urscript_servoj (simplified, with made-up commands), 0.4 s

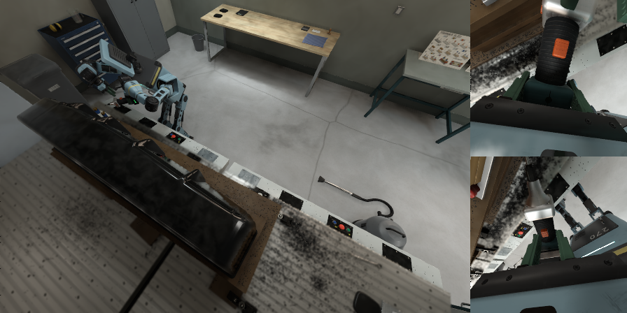R joints 152 17 -88 81 137 -99 109, 433 -17 407, -25 19 -95, -60 -80 -1, 30. L joints 133 27 -68 125 -80 97 -119, 377 45 319, 24 -20 -95, -64 -77 0, 70. Torso joints 361. Base. Camera 936 1483 1383, -43 -25 -87, -50 86 1
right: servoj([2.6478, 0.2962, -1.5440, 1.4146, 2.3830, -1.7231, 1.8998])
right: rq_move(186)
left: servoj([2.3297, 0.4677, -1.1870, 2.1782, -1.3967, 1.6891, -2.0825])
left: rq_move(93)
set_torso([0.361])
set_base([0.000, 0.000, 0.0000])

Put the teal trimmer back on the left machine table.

right: servoj([2.6752, 0.4225, -1.5367, 1.5388, 2.2720, -1.8379, 1.6691])
right: rq_move(93)
left: servoj([2.3335, 0.4706, -1.1806, 2.1820, -1.3963, 1.6883, -2.0801])
left: rq_move(116)
set_base([0.000, 0.000, -0.0001])
